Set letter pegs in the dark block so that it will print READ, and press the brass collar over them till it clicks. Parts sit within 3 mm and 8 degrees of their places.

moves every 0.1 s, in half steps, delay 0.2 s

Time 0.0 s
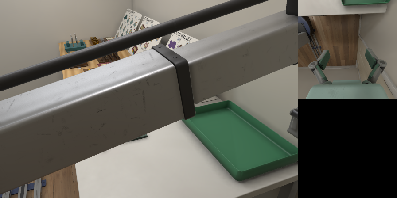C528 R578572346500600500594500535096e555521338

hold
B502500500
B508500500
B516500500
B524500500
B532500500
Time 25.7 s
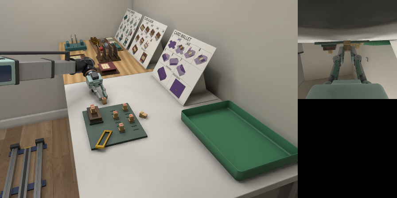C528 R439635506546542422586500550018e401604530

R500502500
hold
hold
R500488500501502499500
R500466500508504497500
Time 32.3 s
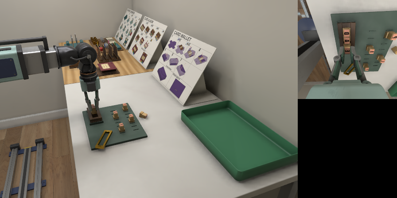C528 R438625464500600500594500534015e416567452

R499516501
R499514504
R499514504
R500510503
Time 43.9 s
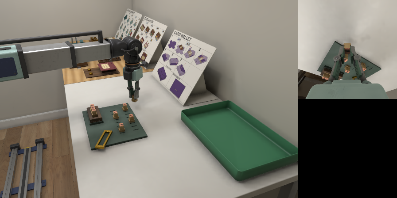C528 R476622490500600500588500452015e453563476

R386488405499418501500
R383496405499420501500
R385502406499424501500
R396504415499436501500
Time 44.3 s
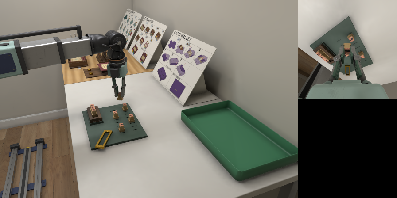C528 R460617476500600500600500493015e435560462

R411508425499450501500
R434514447499466501500
R456520465500480500500
R477532481500490500500
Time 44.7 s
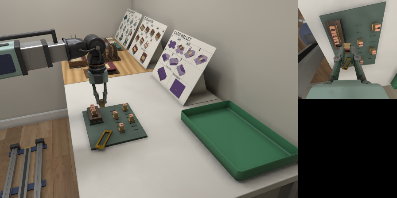C528 R444617462500600500596500527015e420561451

R490538490
R497532497
hold
hold
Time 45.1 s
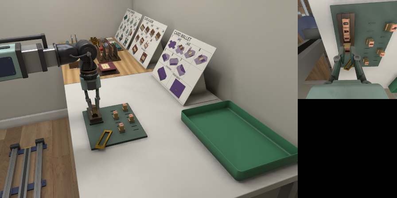C528 R440622459500600500594500533015e417566448

R500502500
hold
hold
R499502501
R497504506500498500500
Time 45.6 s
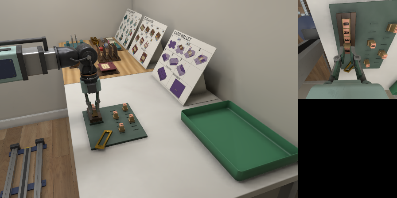C528 R440624459500600500594500533015e417566448

R497508509
R499510507
R500514503
R500514500
R500516500
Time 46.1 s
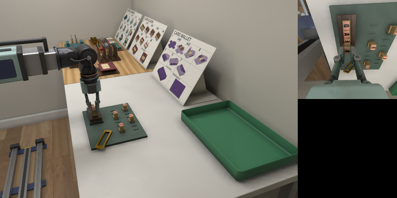C528 R439625460500600499594500534015e417568449

R500516500
R500514500
R500512500
hold
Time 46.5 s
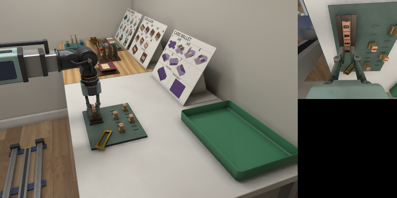C528 R439628460500600500594500534015e417570449

hold
R500502500500500500513
hold
hold
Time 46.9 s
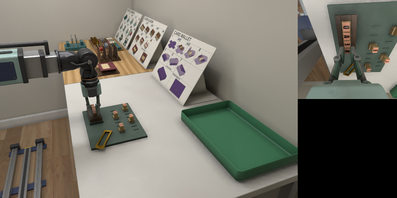C528 R439628460500600500594500534015e417570449

hold
hold
R503484494500502500500
R508464483500506500524
R521456451500520500500
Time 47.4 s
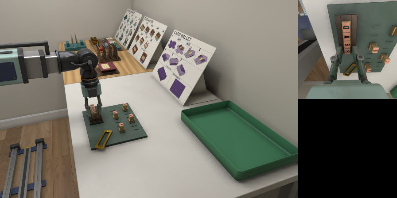C528 R439629460500600500594500534028e417570449

R537466414500538500500
R550482385500554500500
R556496369500564500500
R552508376500562500500
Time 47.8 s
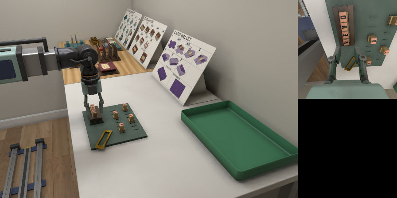C528 R443623452500600500597500522053e421565440

R544518391500554500500
R534530420499538499500
R521536448499526499500
R512532473
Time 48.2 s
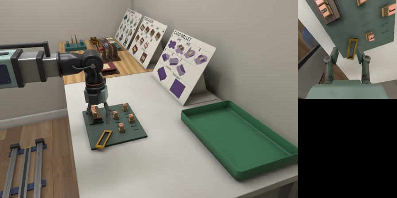C528 R451624433500600501599500490052e427567426

R505520488
hold
hold
R500502500
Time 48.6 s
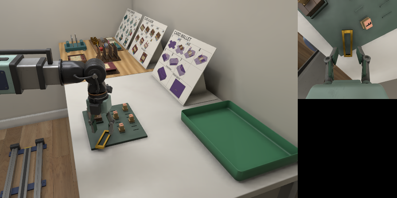C528 R453629428500600500598500482052e429570423

hold
hold
R500510500
R500522500
R500532500
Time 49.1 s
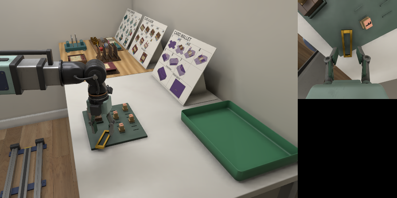C528 R453629428500600500598500482052e429571423

R500534500
R500530500
R500524500
R500516500
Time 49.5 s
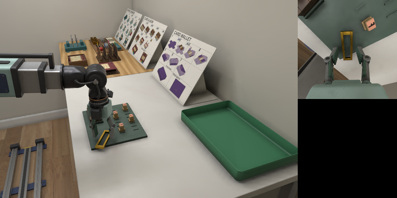C528 R453634428500600500598500482052e429575423

hold
hold
R500500500500500500468
R500500500
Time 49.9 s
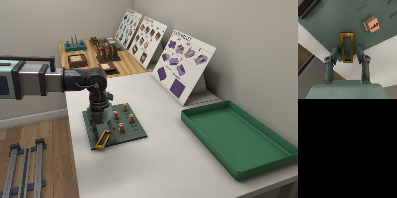C528 R453636428500600500598500482052e429576423

R500502500
hold
hold
hold
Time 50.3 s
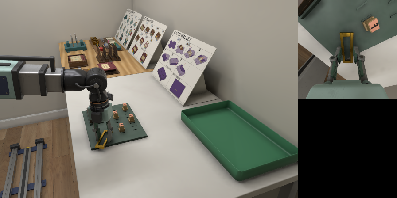C528 R453636428500600500598500482031e429576423

R499472504500496500500
R495442512500490500500
R483418539500478500500
R470414570500466500500
R457434602499456501500
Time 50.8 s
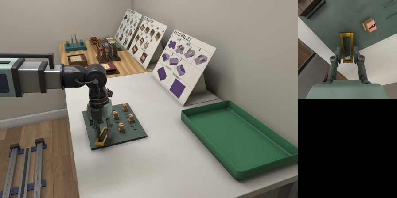C528 R453629430500600500599500486031e428571425

R448458624499450501500
R444482634501448501500
R443494635501450501500
R449502622501458501500
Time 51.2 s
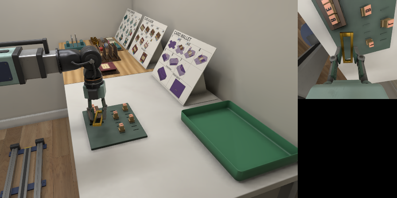C528 R445621447500600499599500512031e422564439

R456508603501466501500
R470514573501478501500
R480518547
R491514524501494499500
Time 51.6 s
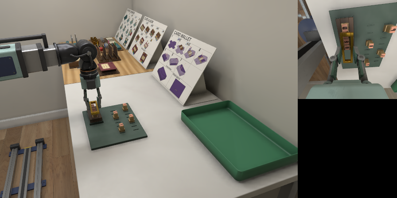C528 R438622465500600499595500532031e416565453

R495508512
hold
R500502500500500500500
hold
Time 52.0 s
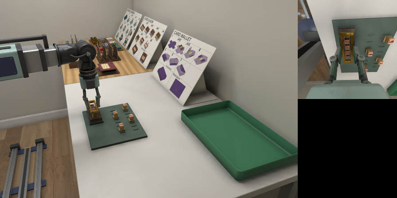C528 R436623468500600500594500534031e414566455

hold
hold
R500502500
R500506500
R500510500
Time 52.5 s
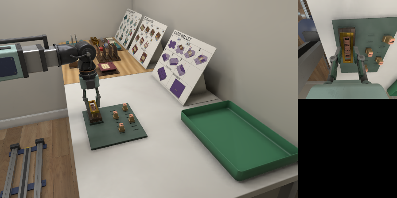C528 R437624468500600500594500534031e415566455

R500512500
R500514500
R500516500
R500516500
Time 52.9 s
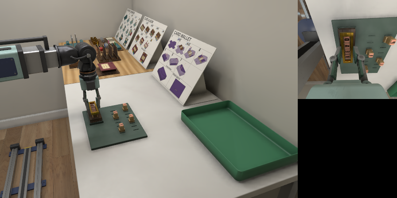C528 R437625468500600500594500534031e415568455

R500514500
R500514500
R500514500
R500516500
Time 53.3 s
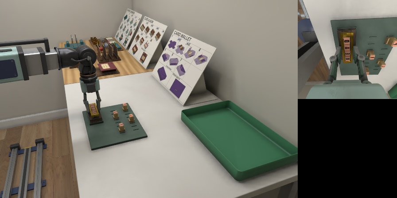C528 R437628468500600499594500534031e415570456

R500516500
R500516500
R500518500500500500500
R500522500
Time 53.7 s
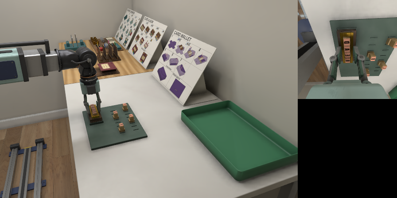C528 R437629468500600500594500534031e415571455

R500524500
hold
hold
hold
R500512500
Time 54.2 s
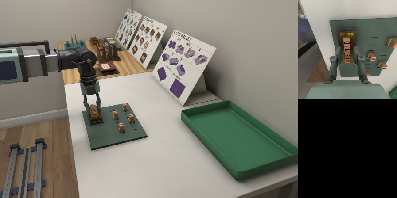C528 R437630468501600500594499534031e415571455

R500504500
R500500500
R500498500
R500496500
hold
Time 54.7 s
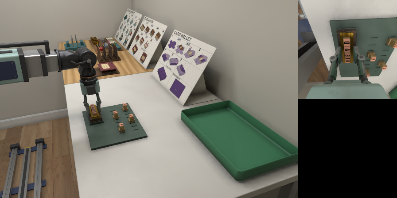C528 R437630468501600500594499534031e415571455

hold
hold
hold
R500502500
R500504500500500500517
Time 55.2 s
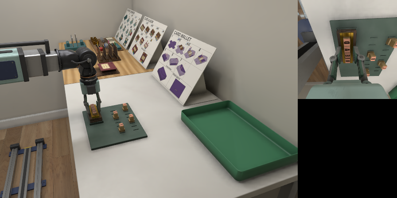C528 R437629468500600500594500534031e415571455

hold
hold
hold
hold
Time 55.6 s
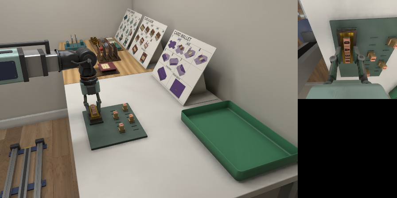C528 R437630468500600500594500534045e415571455

hold
R500498500
R500484500
R500466500500500500512
R500440500
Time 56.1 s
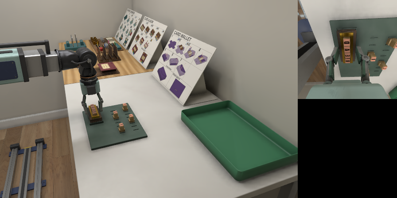C528 R437629468500600500594500534048e415571455

R500418500
R500398500
R500392500
R500404500
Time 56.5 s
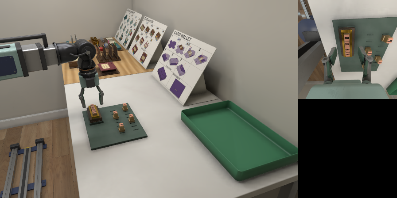C528 R437618468500600500594500534060e415561455

R500424500
R500454500
R500476500
hold
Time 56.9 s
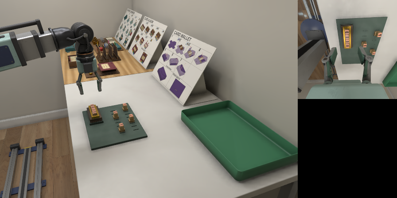C528 R437605468501600500594499534060e415551455

hold
hold
hold
hold
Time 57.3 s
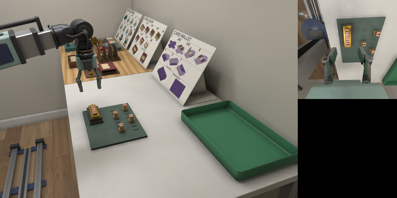C528 R437603468500600500594500534060e415550455

hold
hold
hold
hold
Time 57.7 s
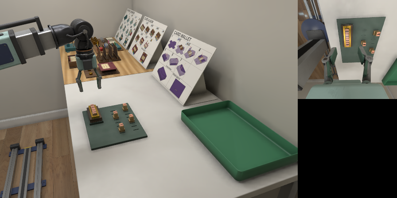C528 R437603468500600500594500534060e415550455

hold
hold
hold
hold
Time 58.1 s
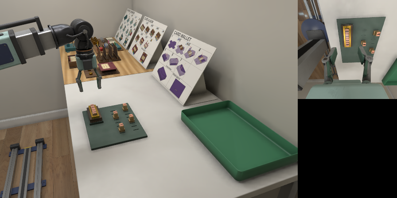C528 R437603468500600500594500534060e415550455

done
